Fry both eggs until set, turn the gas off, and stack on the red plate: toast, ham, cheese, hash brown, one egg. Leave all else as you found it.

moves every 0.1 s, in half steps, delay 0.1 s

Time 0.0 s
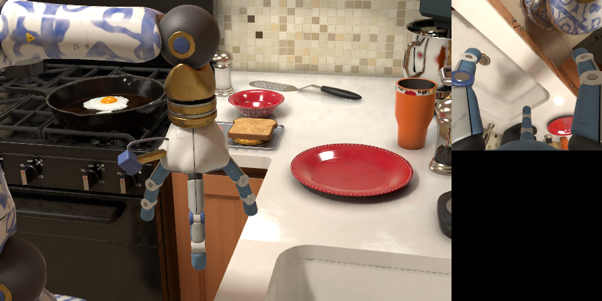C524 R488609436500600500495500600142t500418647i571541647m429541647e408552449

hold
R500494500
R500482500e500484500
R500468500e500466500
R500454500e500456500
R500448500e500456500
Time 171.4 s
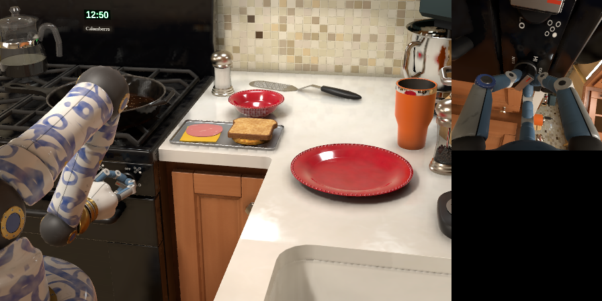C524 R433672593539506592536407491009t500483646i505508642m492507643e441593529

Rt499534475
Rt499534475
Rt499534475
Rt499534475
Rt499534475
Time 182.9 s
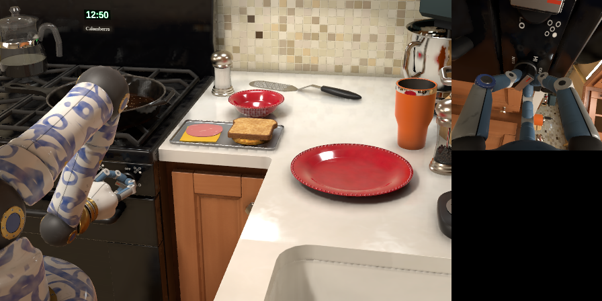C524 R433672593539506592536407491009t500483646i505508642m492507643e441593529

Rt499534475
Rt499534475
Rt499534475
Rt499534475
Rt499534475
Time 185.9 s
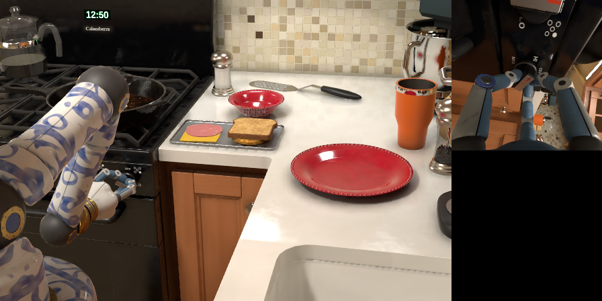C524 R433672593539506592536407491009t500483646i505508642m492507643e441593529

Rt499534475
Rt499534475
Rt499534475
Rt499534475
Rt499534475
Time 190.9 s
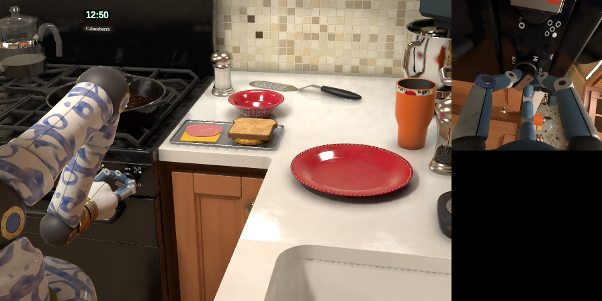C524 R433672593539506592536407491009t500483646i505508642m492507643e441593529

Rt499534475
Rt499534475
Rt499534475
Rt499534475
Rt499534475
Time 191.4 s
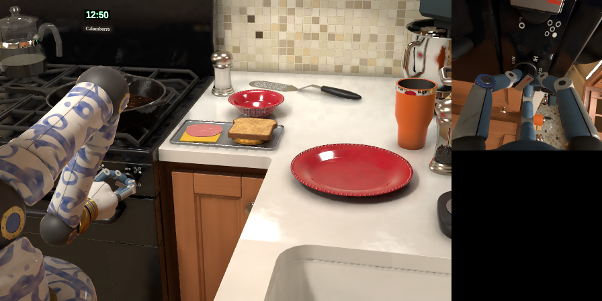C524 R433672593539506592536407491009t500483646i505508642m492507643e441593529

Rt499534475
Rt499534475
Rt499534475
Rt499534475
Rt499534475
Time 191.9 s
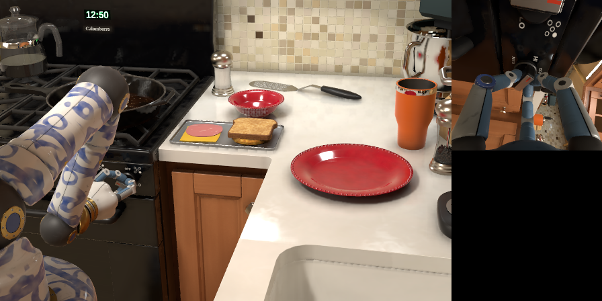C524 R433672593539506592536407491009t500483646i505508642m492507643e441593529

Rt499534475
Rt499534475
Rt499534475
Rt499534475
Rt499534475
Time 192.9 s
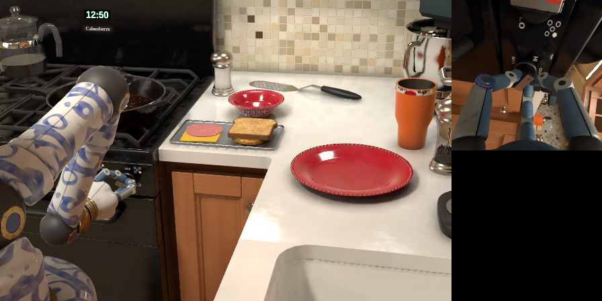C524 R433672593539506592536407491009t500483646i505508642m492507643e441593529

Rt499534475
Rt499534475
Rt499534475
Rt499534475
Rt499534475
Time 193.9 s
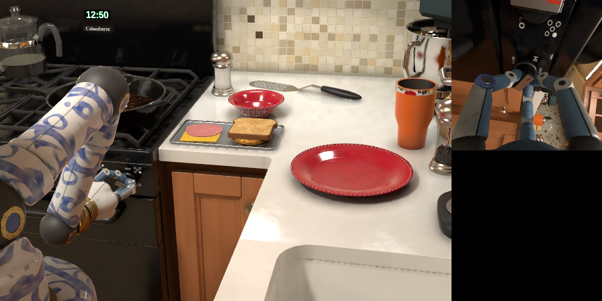C524 R433672593539506592536407491009t500483646i505508642m492507643e441593529

Rt499534475
Rt499534475
Rt499534475
Rt499534475
Rt499534475
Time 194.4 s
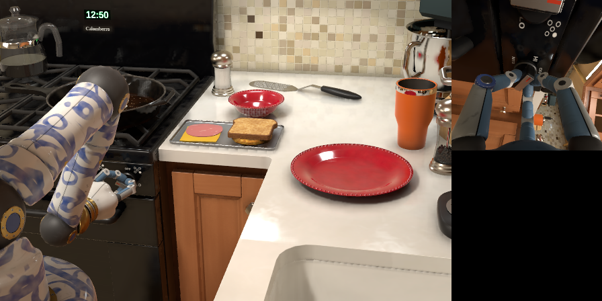C524 R433672593539506592536407491009t500483646i505508642m492507643e441593529

Rt499534475
Rt499534475
Rt499534475
Rt499534475
Rt499534475
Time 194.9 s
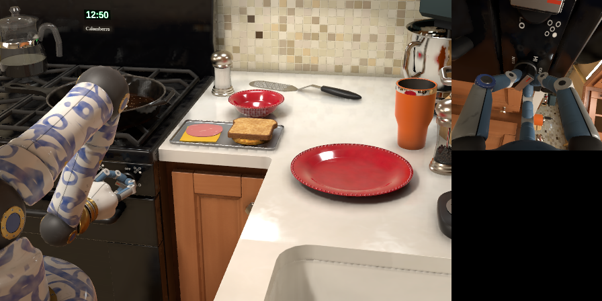C524 R433672593539506592536407491009t500483646i505508642m492507643e441593529

Rt499534475
Rt499534475
Rt499534475
Rt499534475
Rt499534475
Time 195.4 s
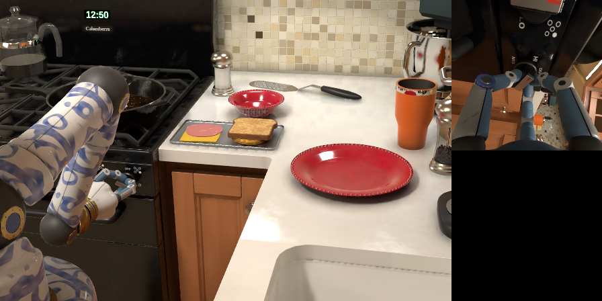C524 R433672593539506592536407491009t500483646i505508642m492507643e441593529

Rt499534475
Rt499534475
Rt499534475
Rt499534475
Rt499534475
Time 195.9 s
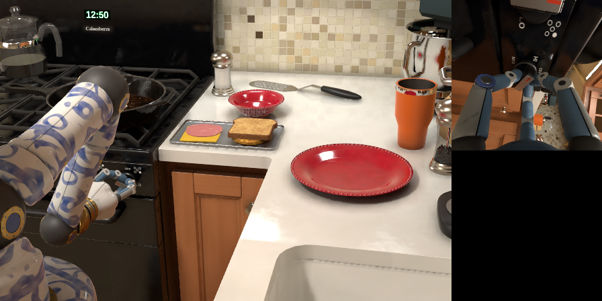C524 R433672593539506592536407491009t500483646i505508642m492507643e441593529

Rt499534475
Rt499534475
Rt499534475
Rt499534475
Rt499534475
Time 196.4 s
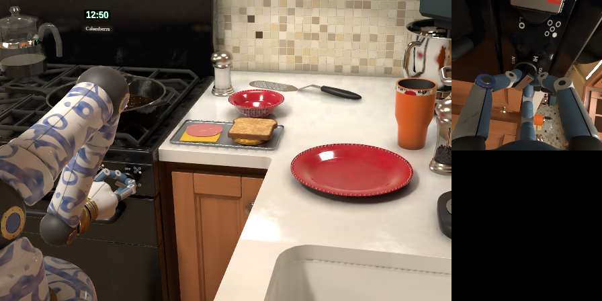C524 R433672593539506592536407491009t500483646i505508642m492507643e441593529

Rt499534475
Rt499534475
Rt499534475
Rt499534475
Rt499534475
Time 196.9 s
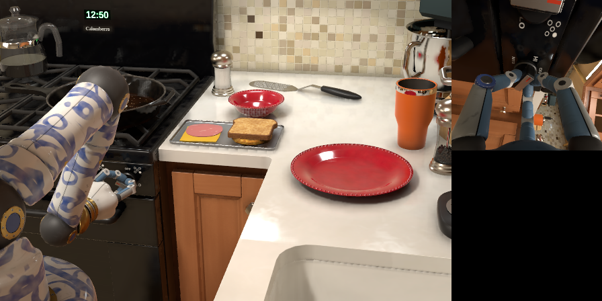C524 R433672593539506592536407491009t500483646i505508642m492507643e441593529

Rt499534475
Rt499534475
Rt499534475
Rt499534475
Rt499534475
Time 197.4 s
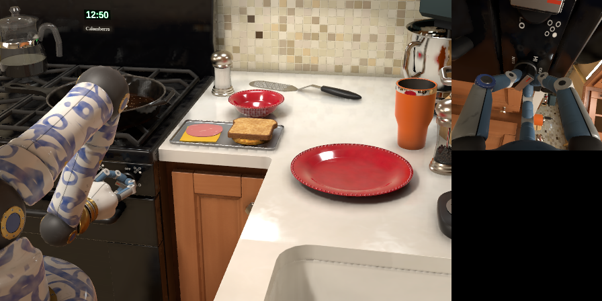C524 R433672593539506592536407491009t500483646i505508642m492507643e441593529

Rt499534475
Rt499534475
Rt499534475
Rt499534475
Rt499534475
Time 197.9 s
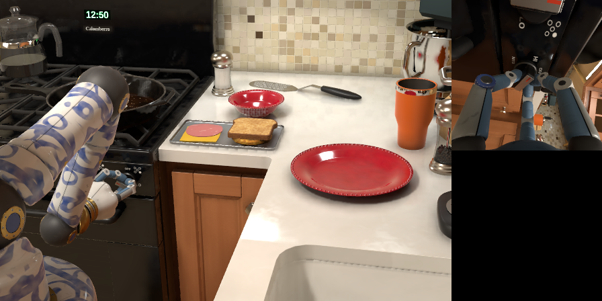C524 R433672593539506592536407491009t500483646i505508642m492507643e441593529

Rt499534475
Rt499534475
Rt499534475
Rt499534475
Rt499534475
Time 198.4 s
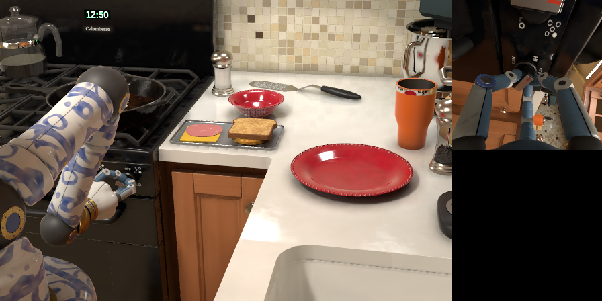C524 R433672593539506592536407491009t500483646i505508642m492507643e441593529

Rt499534475
Rt499534475
Rt499534475
Rt499534475
Rt499534475
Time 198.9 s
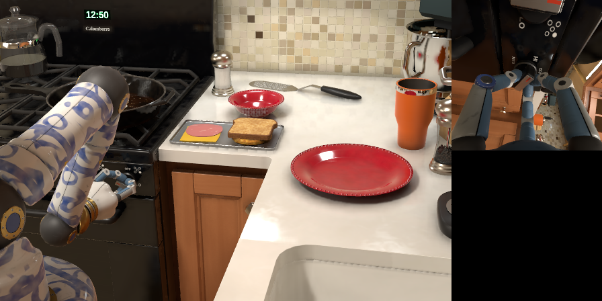C524 R433672593539506592536407491009t500483646i505508642m492507643e441593529

Rt499534475
Rt499534475
Rt499534475
Rt499534475
Rt499534475
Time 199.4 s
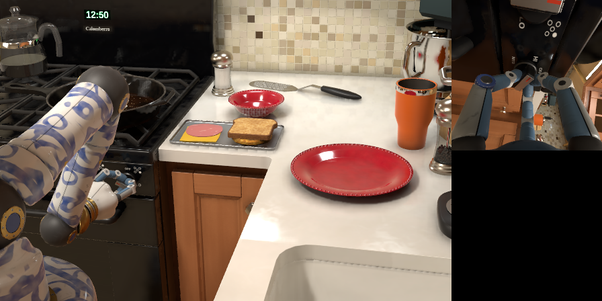C524 R433672593539506592536407491009t500483646i505508642m492507643e441593529

Rt499534475
Rt499534475
Rt499534475
Rt499534475
Rt499534475
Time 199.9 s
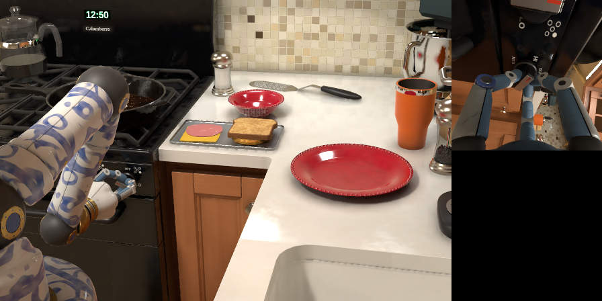C524 R433672593539506592536407491009t500483646i505508642m492507643e441593529

Rt499534475
Rt499534475
Rt499534475
Rt499534475
Rt499534475
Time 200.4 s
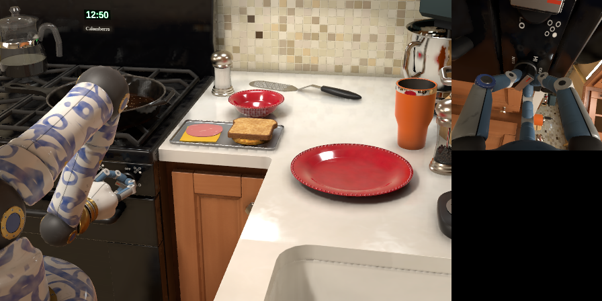C524 R433672593539506592536407491009t500483646i505508642m492507643e441593529

Rt499534475
Rt499534475
Rt499534475
Rt499534475
Rt499534475
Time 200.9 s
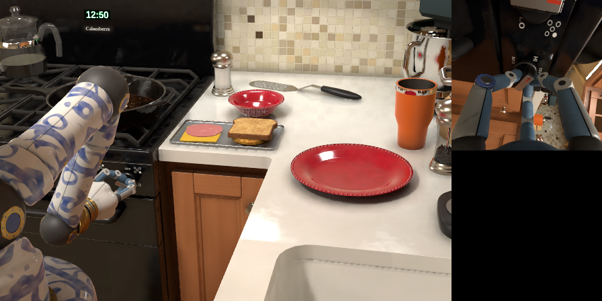C524 R433672593539506592536407491009t500483646i505508642m492507643e441593529

Rt499534475
Rt499534475
Rt499534475
Rt499534475
Rt499534475
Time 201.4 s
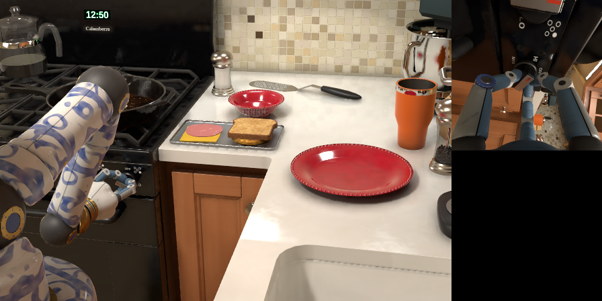C524 R433672593539506592536407491009t500483646i505508642m492507643e441593529

Rt499534475
Rt499534475
Rt499534475
Rt499534475
Rt499534475
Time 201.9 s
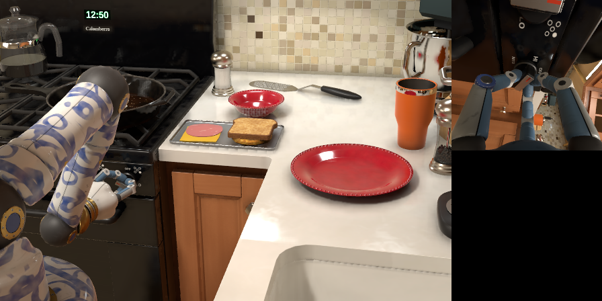C524 R433672593539506592536407491009t500483646i505508642m492507643e441593529

Rt499534475
Rt499534475
Rt499534475
Rt499534475
Rt499534475
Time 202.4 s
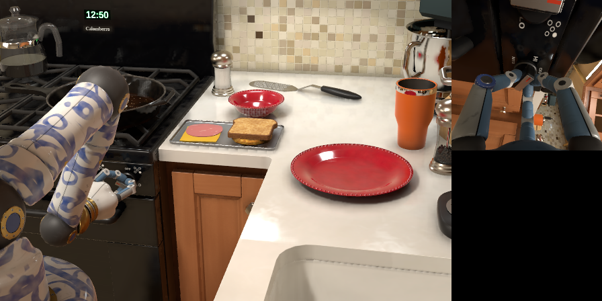C524 R433672593539506592536407491009t500483646i505508642m492507643e441593529

Rt499534475
Rt499534475
Rt499534475
Rt499534475
Rt499534475
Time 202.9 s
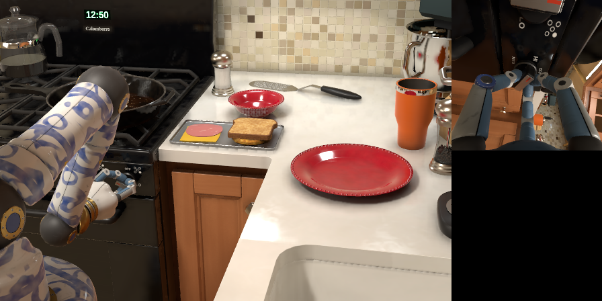C524 R433672593539506592536407491009t500483646i505508642m492507643e441593529

Rt499534475
Rt499534475
Rt499534475
Rt499534475
Rt499534475
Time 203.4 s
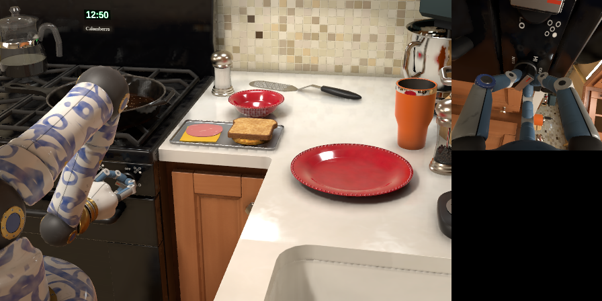C524 R433672593539506592536407491009t500483646i505508642m492507643e441593529

Rt499534475
Rt499534475
Rt499534475
Rt499534475
Rt499534475
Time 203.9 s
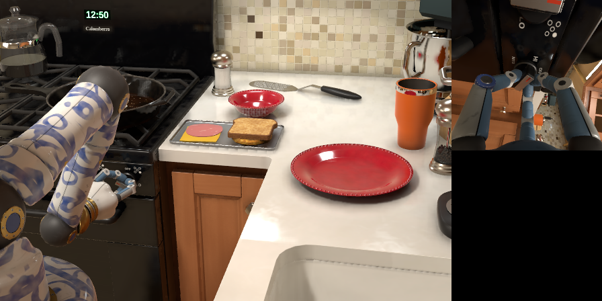C524 R433672593539506592536407491009t500483646i505508642m492507643e441593529

Rt499534475
Rt499534475
Rt499534475
Rt499534475
Rt499534475
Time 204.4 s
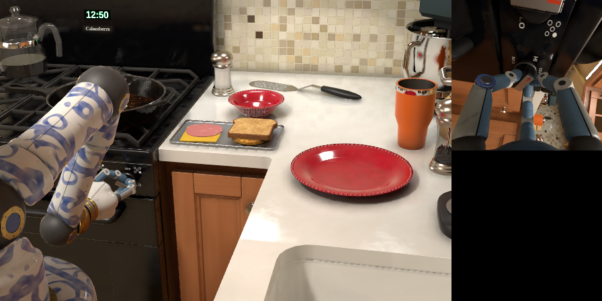C524 R433672593539506592536407491009t500483646i505508642m492507643e441593529

Rt499534475
Rt499534475
Rt499534475
Rt499534475
Rt499534475
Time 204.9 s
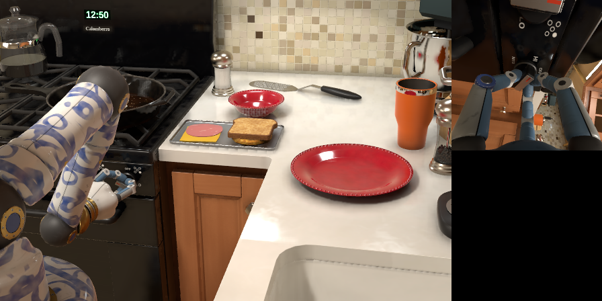C524 R433672593539506592536407491009t500483646i505508642m492507643e441593529

Rt499534475
Rt499534475
Rt499534475
Rt499534475
Rt499534475
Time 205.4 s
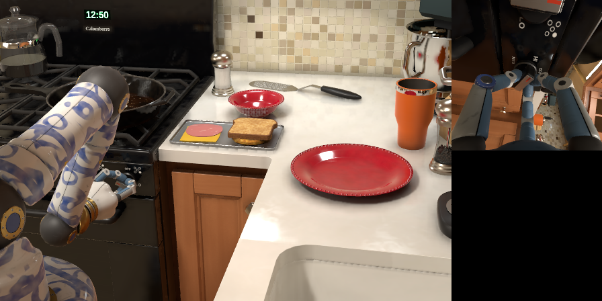C524 R433672593539506592536407491009t500483646i505508642m492507643e441593529

Rt499534475
Rt499534475
Rt499534475
Rt499534475
Rt499534475
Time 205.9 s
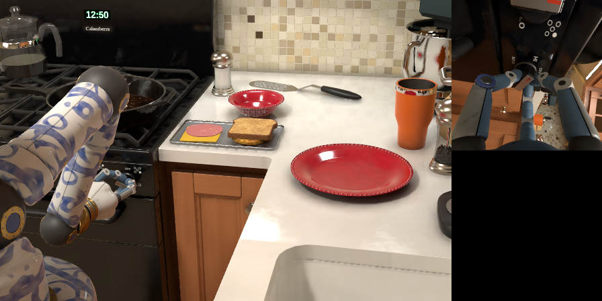C524 R433672593539506592536407491009t500483646i505508642m492507643e441593529

Rt499534475
Rt499534475
Rt499534475
Rt499534475
Rt499534475
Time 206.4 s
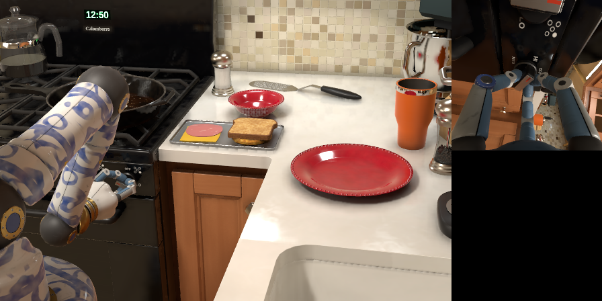C524 R433672593539506592536407491009t500483646i505508642m492507643e441593529

Rt499534475
Rt499534475
Rt499534475
Rt499534475
Rt499534475
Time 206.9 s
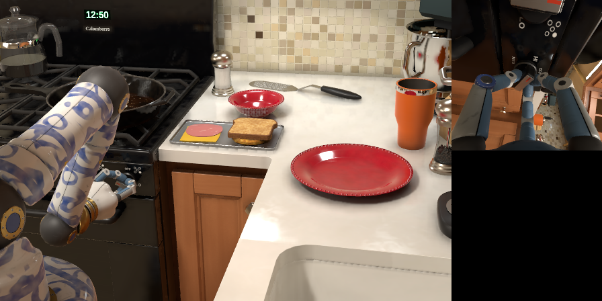C524 R433672593539506592536407491009t500483646i505508642m492507643e441593529

Rt499534475
Rt499534475
Rt499534475
Rt499534475
Rt499534475
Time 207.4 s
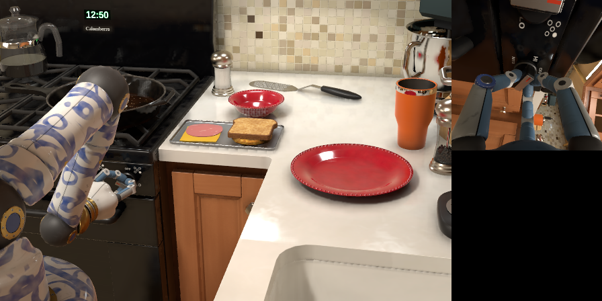C524 R433672593539506592536407491009t500483646i505508642m492507643e441593529

Rt499534475
Rt499534475
Rt499534475
Rt499534475
Rt499534475
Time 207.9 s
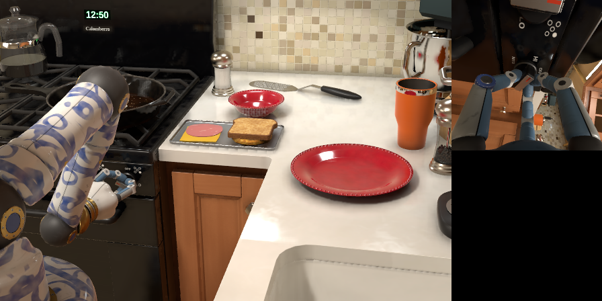C524 R433672593539506592536407491009t500483646i505508642m492507643e441593529

Rt499534475
Rt499534475
Rt499534475
Rt499534475
Rt499534475
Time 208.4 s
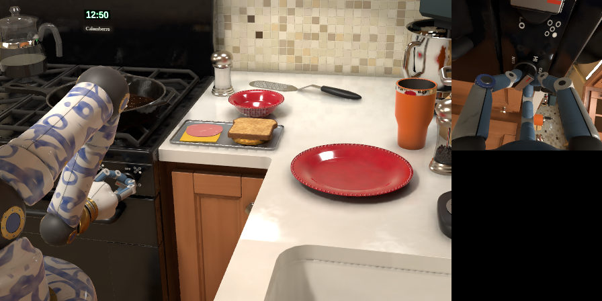C524 R433672593539506592536407491009t500483646i505508642m492507643e441593529

Rt499534475
Rt499534475
Rt499534475
Rt499534475
Rt499534475
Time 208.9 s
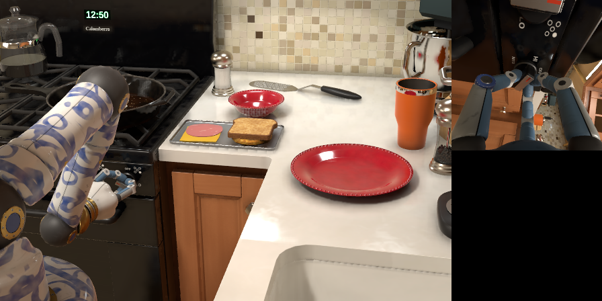C524 R433672593539506592536407491009t500483646i505508642m492507643e441593529

Rt499534475
Rt499534475
Rt499534475
Rt499534475
Rt499534475
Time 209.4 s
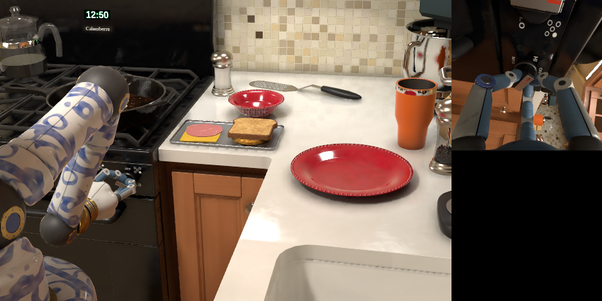C524 R433672593539506592536407491009t500483646i505508642m492507643e441593529

Rt499534475
Rt499534475
Rt499534475
Rt499534475
Rt499534475
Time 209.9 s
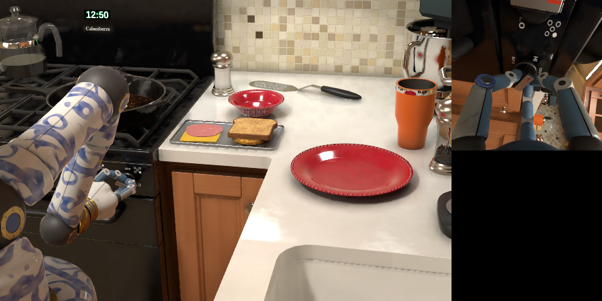C524 R433672593539506592536407491009t500483646i505508642m492507643e441593529

Rt499534475
Rt499534475
Rt499534475
Rt499534475
Rt499534475
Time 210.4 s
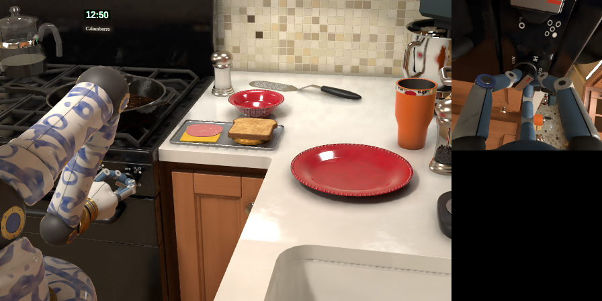C524 R433672593539506592536407491009t500483646i505508642m492507643e441593529

Rt499534475
Rt499534475
Rt499534475
Rt499534475
Rt499534475
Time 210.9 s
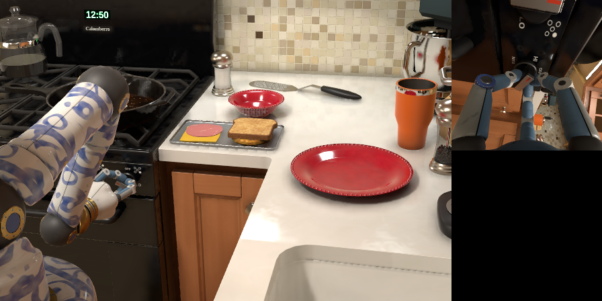C524 R433672593539506592536407491009t500483646i505508642m492507643e441593529

Rt499534475
Rt499534475
Rt499534475
Rt499534475
Rt499534475
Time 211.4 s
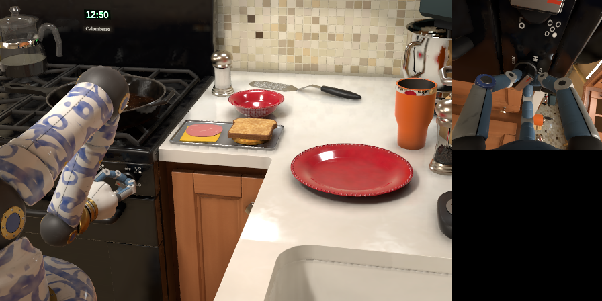C524 R433672593539506592536407491009t500483646i505508642m492507643e441593529

Rt499534475
Rt499534475
Rt499534475
Rt499534475
Rt499534475
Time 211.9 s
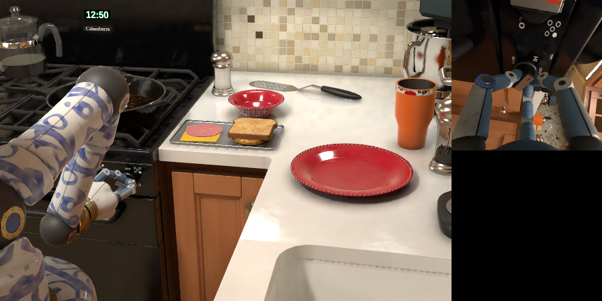C524 R433672593539506592536407491009t500483646i505508642m492507643e441593529

Rt499534475
Rt499534475
Rt499534475
Rt499534475
Rt499534475
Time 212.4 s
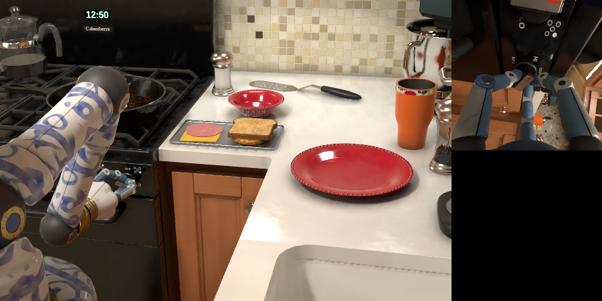C524 R433672593539506592536407491009t500483646i505508642m492507643e441593529

Rt499534475
Rt499534475
Rt499534475
Rt499534475
Rt499534475
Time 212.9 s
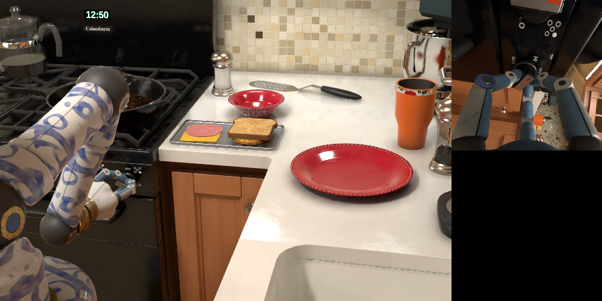C524 R433672593539506592536407491009t500483646i505508642m492507643e441593529

Rt499534475
Rt499534475
Rt499534475
Rt499534475
Rt499534475
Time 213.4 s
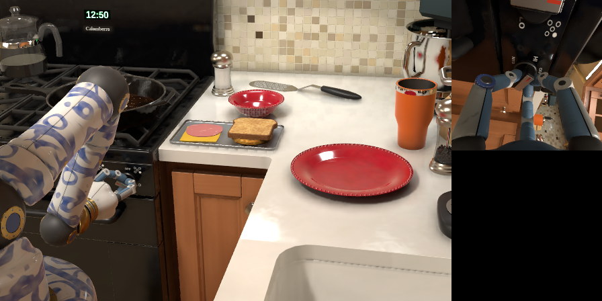C524 R433672593539506592536407491009t500483646i505508642m492507643e441593529

Rt499534475
Rt499534475
Rt499534475
Rt499534475
Rt499534475
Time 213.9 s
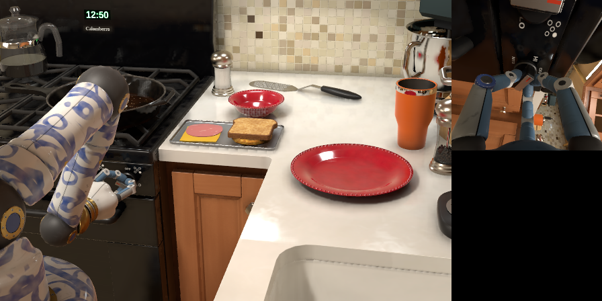C524 R433672593539506592536407491009t500483646i505508642m492507643e441593529

Rt499534475
Rt499534475
Rt499534475
Rt499534475
Rt499534475
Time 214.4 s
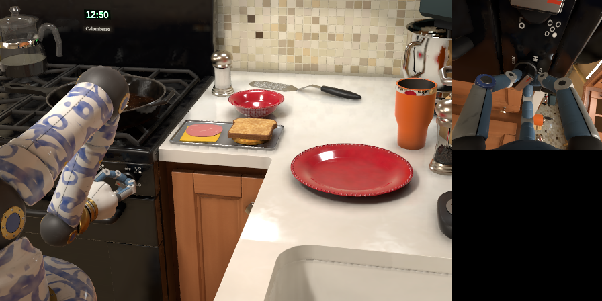C524 R433672593539506592536407491009t500483646i505508642m492507643e441593529

Rt499534475
Rt499534475
Rt499534475
Rt499534475
Rt499534475
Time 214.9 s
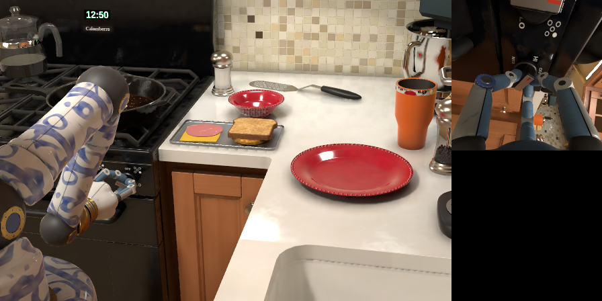C524 R433672593539506592536407491009t500483646i505508642m492507643e441593529

Rt499534475
Rt499534475
Rt499534475
Rt499534475
Rt499534475
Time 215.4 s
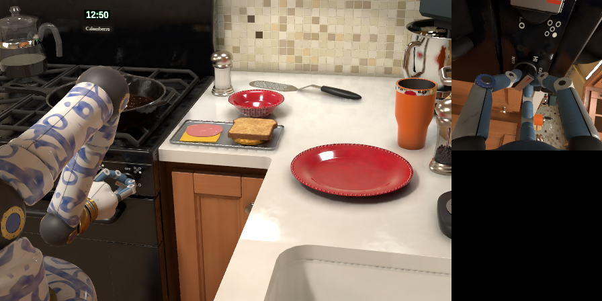C524 R433672593539506592536407491009t500483646i505508642m492507643e441593529

Rt499534475
Rt499534475
Rt499534475
Rt499534475
Rt499534475
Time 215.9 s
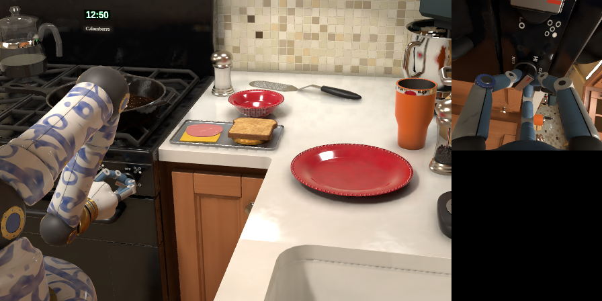C524 R433672593539506592536407491009t500483646i505508642m492507643e441593529

Rt499534475
Rt499534475
Rt499534475
Rt499534475
Rt499534475
